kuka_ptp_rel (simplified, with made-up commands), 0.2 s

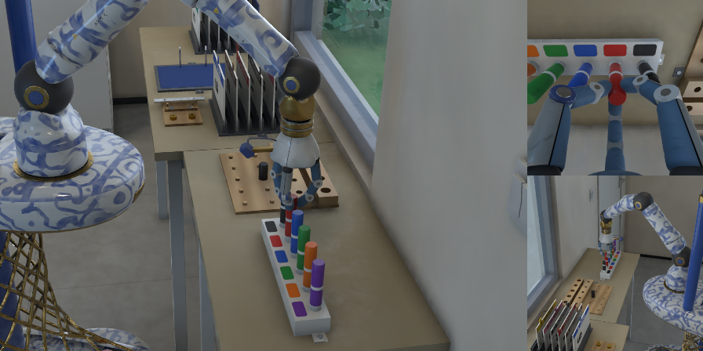R joints -10 37 -20 91 14 55 -96, 564 -29 117, -1 0 -100, 13 99 0, 13, tips 0 -12 144, 14 7 145, -13 8 145. Torso joints 509. Base. Camera 758 -1243 867, -18 85 -49, 98 22 3

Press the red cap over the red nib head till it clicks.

PTP_REL {A1 0.06, A2 0.06, A3 0.01, A4 -0.21, A5 -0.02, A6 0.17, A7 -0.01}
GRIP(26.9)
